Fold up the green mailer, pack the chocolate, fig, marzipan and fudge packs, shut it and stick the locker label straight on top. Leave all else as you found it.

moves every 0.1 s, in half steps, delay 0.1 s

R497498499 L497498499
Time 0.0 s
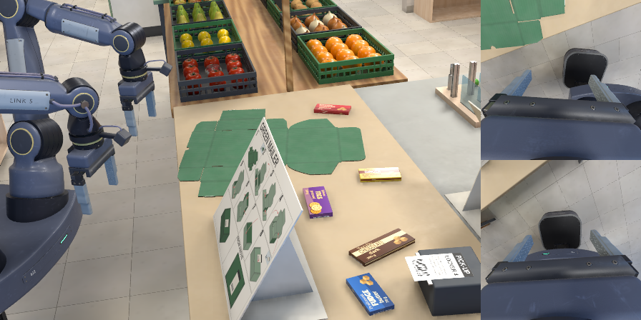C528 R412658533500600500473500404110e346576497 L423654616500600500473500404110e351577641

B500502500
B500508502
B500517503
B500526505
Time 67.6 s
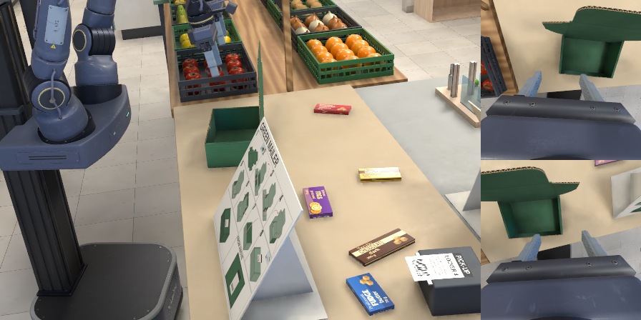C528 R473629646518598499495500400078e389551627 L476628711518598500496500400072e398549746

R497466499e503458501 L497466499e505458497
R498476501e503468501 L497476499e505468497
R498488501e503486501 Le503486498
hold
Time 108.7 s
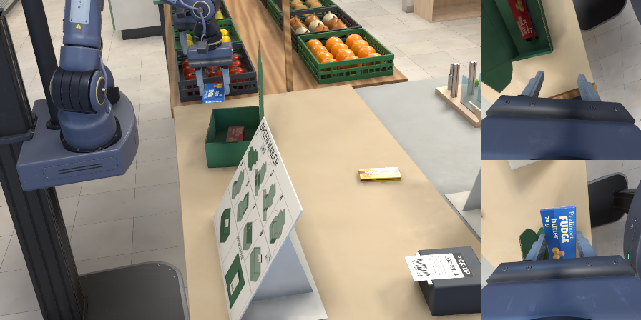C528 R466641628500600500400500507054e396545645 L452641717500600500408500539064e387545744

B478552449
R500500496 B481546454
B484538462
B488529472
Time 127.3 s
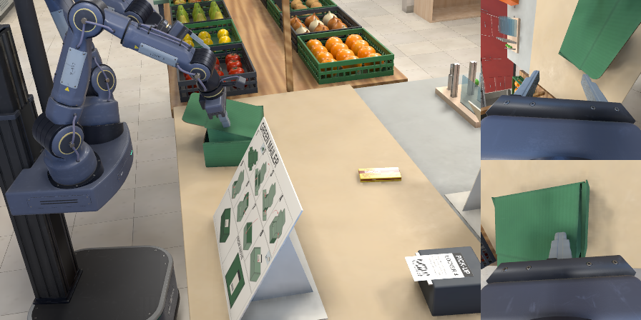C528 R476675658519593533495534406000e396587642 L456642703571570496430570487080e347580736

R574472527492494517500 L521486402515516502500
R579498528492496514500 L523494405508510502500
R578526529495496510500 L514498437504506502500
R571548530496496509500
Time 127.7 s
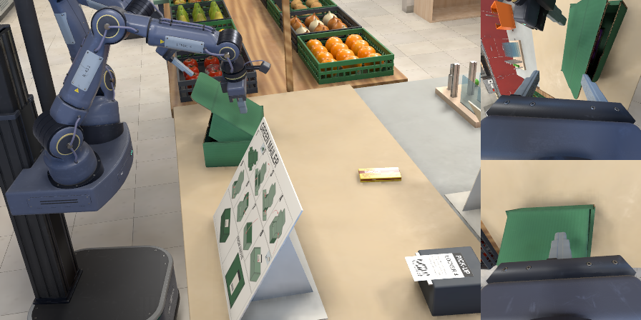C528 R492671663507596528495528404000e414600649 L461640683569572497428569503080e354580722

R561564530497498507500
R551572524498500504500
R521580515e535550518
R496582505500500500500
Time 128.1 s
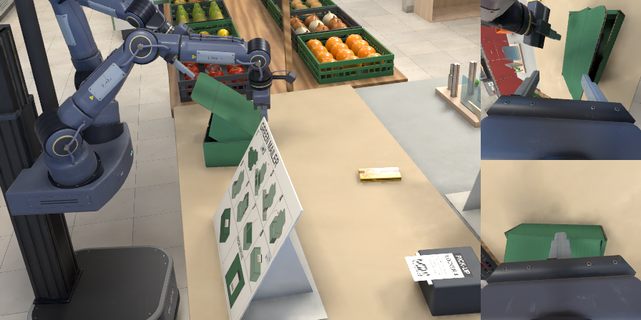C528 R505685668501597526495526403000e427615652 L461640682569572497428569504080e354579723

R487554501
R493520500
hold
hold
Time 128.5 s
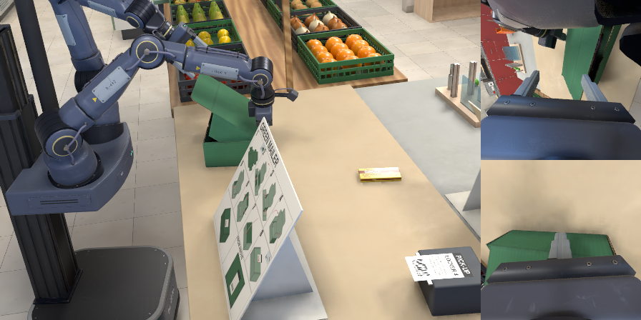C528 R503694669501597526495526404000e427616654 L461640682569572497428569503080e354579723

hold
hold
Le510498512
Le519496526
Le523494533
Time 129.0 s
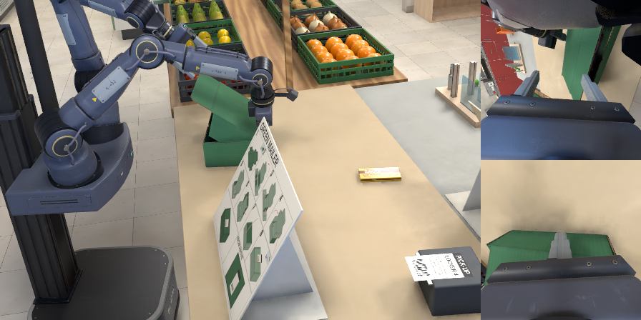C528 R503694669501597526495526404000e427616654 L461640682569572497428569504080e356579725

Le524496530
R496498500500502500500 L497506502501502497500e523496528
R488498500500504500500 L499518506501504497500e517498523
R488498500 L502526506e510500505
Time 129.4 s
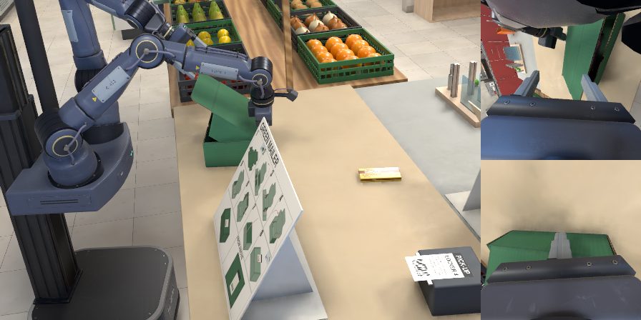C528 R502694669502597526494526404000e426615654 L461641683570572496429570505080e360578731

L507526503500502500500e509502487
L500530500e501500483
L484536501501500497500
L476542503500500493500
